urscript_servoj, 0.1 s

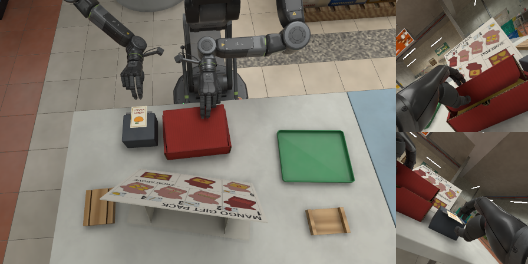R joints -2 73 -52 122 -72 -63 129, 396 -322 85, 82 1 -57, 57 -4 82, 24, tips 15 27 124, 24 66 126, 6 66 125, -10 40 66, -21 39 59. L joints 61 9 -92 100 -14 -90 95, 506 -75 116, 60 -7 -80, -80 -3 -60, 35, tips 16 -23 126, 23 -73 125, 6 -73 125, -10 -40 63, -21 -39 57. Torso joints 310. Base. Camera 925 -102 894, -40 0 -92, 7 100 -3
servoj([-0.0280, 1.2761, -0.9153, 2.1317, -1.2618, -1.0968, 2.2488]) # right
rq_move(190) # right
set_thumb([0.015, 0.027, 0.124]) # right
set_index([0.024, 0.066, 0.126]) # right
set_middle([0.006, 0.066, 0.125]) # right
set_ring([-0.010, 0.040, 0.066]) # right
set_little([-0.021, 0.039, 0.059]) # right
servoj([1.0683, 0.1549, -1.6030, 1.7462, -0.2517, -1.5638, 1.6616]) # left
rq_move(162) # left
set_thumb([0.016, -0.023, 0.126]) # left
set_index([0.023, -0.073, 0.125]) # left
set_middle([0.006, -0.073, 0.125]) # left
set_ring([-0.010, -0.040, 0.063]) # left
set_little([-0.021, -0.039, 0.057]) # left
set_torso([0.310])
set_base([0.000, 0.000, 0.0000])

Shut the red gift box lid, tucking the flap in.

servoj([-0.0141, 1.2666, -0.9139, 2.1098, -1.2697, -1.0737, 2.2270]) # right
rq_move(192) # right
set_index([0.024, 0.067, 0.125]) # right
servoj([1.0673, 0.1540, -1.6022, 1.7380, -0.2485, -1.5608, 1.6619]) # left
rq_move(202) # left
set_thumb([0.017, -0.030, 0.125]) # left
set_index([0.023, -0.071, 0.125]) # left
set_middle([0.006, -0.070, 0.124]) # left
set_ring([-0.010, -0.040, 0.064]) # left
set_little([-0.021, -0.039, 0.058]) # left
set_base([0.000, 0.000, -0.0001])
